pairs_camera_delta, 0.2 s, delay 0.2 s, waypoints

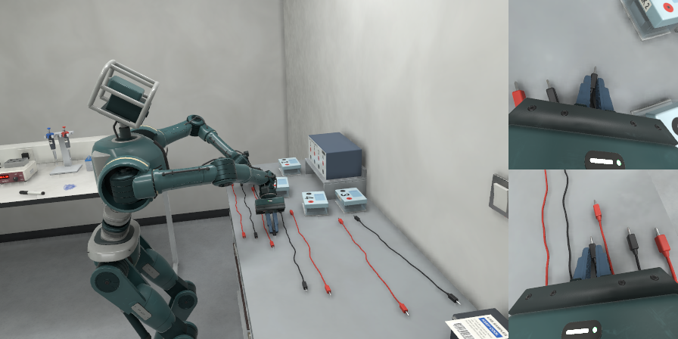R 73 226 1554, 13 90 -42, -99 10 -10, 11. L 4 58 2026, 33 43 84, 91 8 -40, 11. Base. Camera 765, -6 -94 -34

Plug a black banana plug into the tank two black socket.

R: position x=-3 y=-38 z=-1 rotation rx=+0.1 ry=-0.2 rz=+0.1 grip=-10 | L: position x=-2 y=-40 z=-31 rotation rx=-0.4 ry=+0.0 rz=+0.1 grip=-11 | base forward=+0 left=+0 turn_left=+0.0
